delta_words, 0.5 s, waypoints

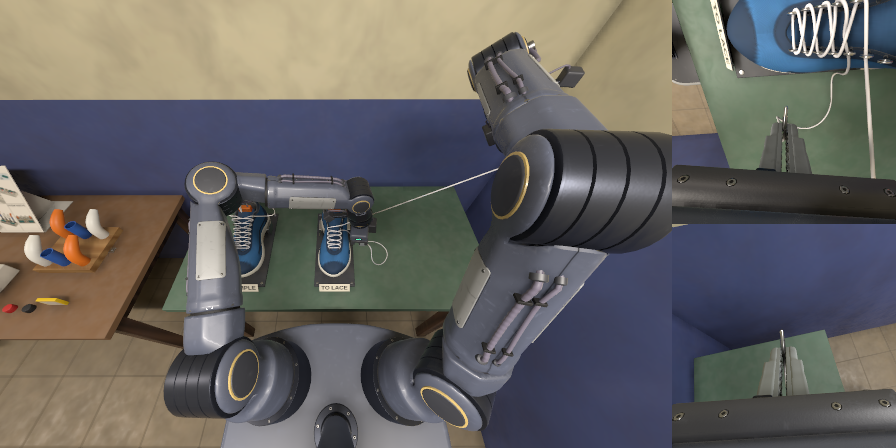R 411 321 415, 63 77 -9, -14 0 -99, 4. L 85 622 382, 14 99 2, 15 -4 99, 4. Base. Head 0 54. Camera 803, 0 81 59, 100 0 0

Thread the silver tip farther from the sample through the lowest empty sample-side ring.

R left 1 tipaway 0 close 4 L left 69 up 10 away 67 tipnear 4 cw 6 tipright 7 close 4
